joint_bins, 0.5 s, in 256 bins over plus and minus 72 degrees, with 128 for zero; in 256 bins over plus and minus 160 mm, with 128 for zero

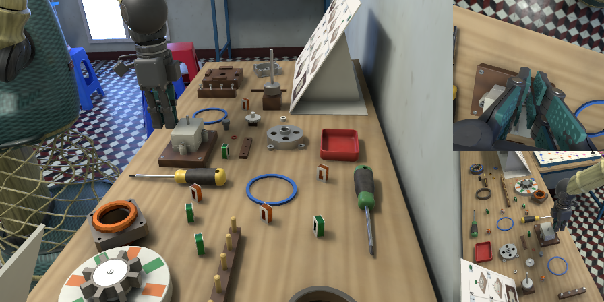R joints 152 1 -46 118 28 -44 -43, 518 -572 72, 0 0 -100, 35 94 0, 8. Torso joints 412. Camera 562 -1341 423, 10 86 -51, 98 -16 -8

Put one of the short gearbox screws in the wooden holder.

127 125 127 116 126 115 134 12 127
